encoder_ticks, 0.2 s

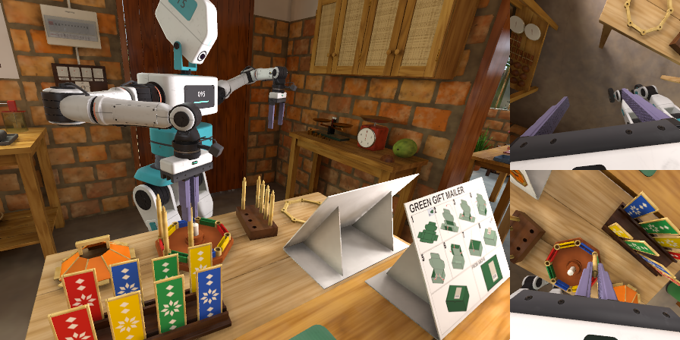R joints 94 74 -95 97 -89 89 31, 437 -434 181, 0 0 -100, -14 -99 0, 13. L joints -15 108 29 118 -68 93 -145, 350 375 300, 0 0 -100, 0 -100 0, 128. Torso joints 373. Base. Camera 837 -899 538, -40 85 -35, 90 44 6
3119,2893,972,3155,1038,3062,2400,13,1873,3279,2383,3387,1271,3107,402,128,373,0,0,2048

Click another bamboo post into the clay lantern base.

3112,2892,969,3155,1035,3053,2401,0,1873,3279,2383,3387,1271,3107,402,128,373,0,0,2048
